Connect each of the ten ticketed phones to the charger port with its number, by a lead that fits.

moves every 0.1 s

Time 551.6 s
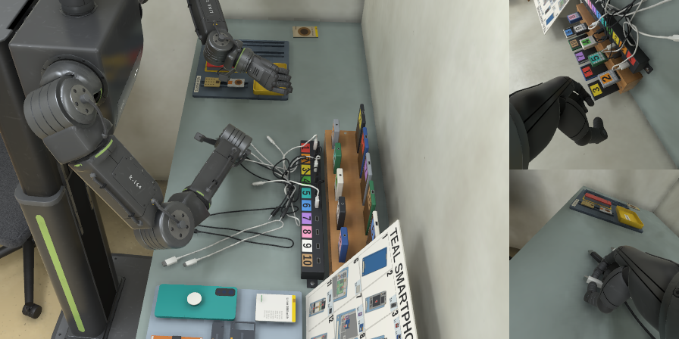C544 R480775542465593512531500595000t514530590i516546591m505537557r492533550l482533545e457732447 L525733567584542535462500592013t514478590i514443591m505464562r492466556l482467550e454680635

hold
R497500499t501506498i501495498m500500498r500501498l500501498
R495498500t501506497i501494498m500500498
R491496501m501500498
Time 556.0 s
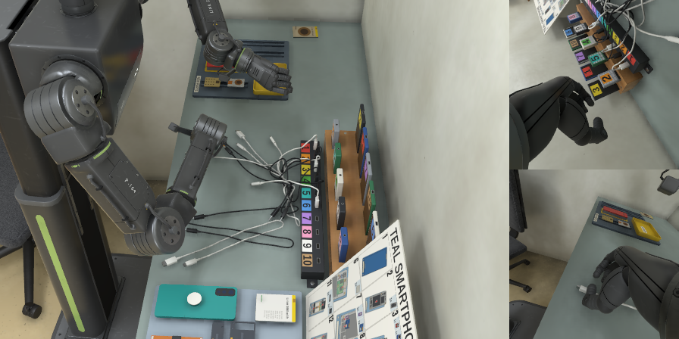C544 R464767544461592510527501596007t514525590i515553590m505537561r492534554l482533549e453734446 L525733567584542535462500592013t514478590i514443591m505464562r492466556l482467550e454680635

R532487507500520499500i499505502m500500502r500500502
R536493509500523499500m500500501
R537496509499524498500i500502500
R538498509499525498500t500499500i500501500
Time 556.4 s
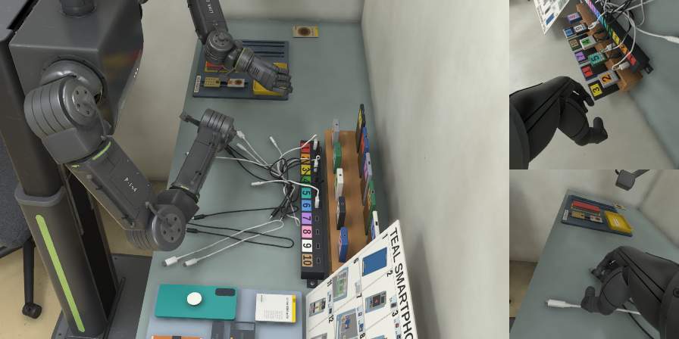C544 R476765547466592519550501587012t514522590i514557591m505537562r492534555l482533550e453734449 L525733567584542535462500592013t514478590i514443591m505464562r492466556l482467550e454680635

R538498509499525498500t500499500i500501500
R538499510499525498500
R538499510499525498500t500499500i500501500
R537500510499524498500
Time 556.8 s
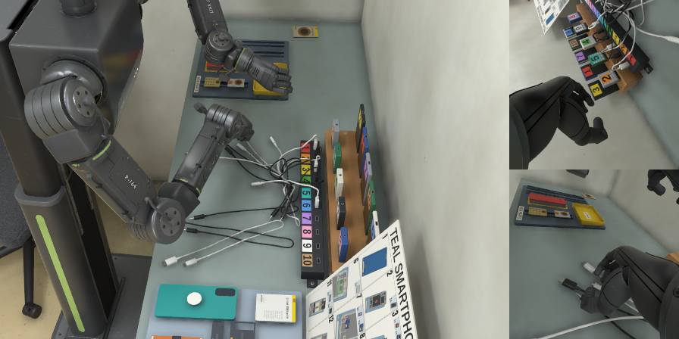C544 R489764551473593526572501569014t514521590i514558592m505537562r492534555l482533550e452736455 L525733567584542535462500592013t514478590i514443591m505464562r492466556l482467550e454680635

R534503508499522498500t500499500
R528510507499519498500
R519512505500514498500
R510509503
